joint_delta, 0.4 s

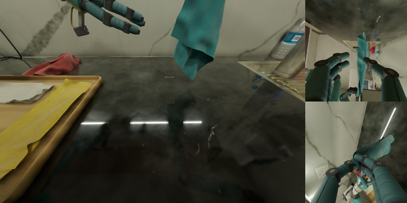R joints 103 74 -60 120 81 -75 -125, 488 -133 1222, 67 24 -70, -65 -25 -71, 0, tips 0 -5 146, 12 3 146, -12 6 148. L joints 65 55 -54 89 -43 56 21, 480 37 1032, -8 -91 -40, 100 -8 -1, 31, tips 0 25 145, 12 -24 146, -12 -24 147. Torso joints 488. Base. Head 0 42. Camera 192 0 1052, 74 0 -67, 0 -100 0

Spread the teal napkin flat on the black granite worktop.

R476523518497540541414501t500519490i500488494m500482491 L474420531434538520423500t500500500i500501500m500500500 B500500500
